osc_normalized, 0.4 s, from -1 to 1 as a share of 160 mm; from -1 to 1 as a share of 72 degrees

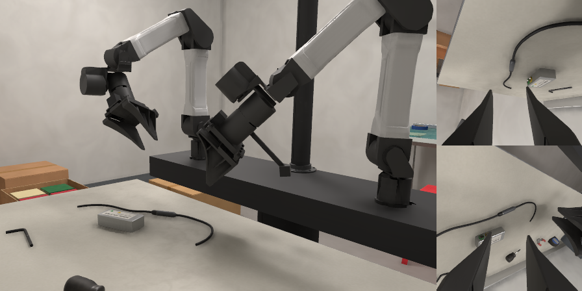R 303 -222 945, 12 68 -72, -38 70 60, 43. L 299 19 896, 37 -62 -69, 80 59 -11, 41. Camera 844 609 1100, -68 -72 -16, -73 69 1

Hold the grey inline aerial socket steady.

[0.175, 0.069, -0.086, -0.072, -0.274, 0.354, 0.00, 0.135, -0.184, -0.161, 0.040, -0.032, -0.048, -0.01]
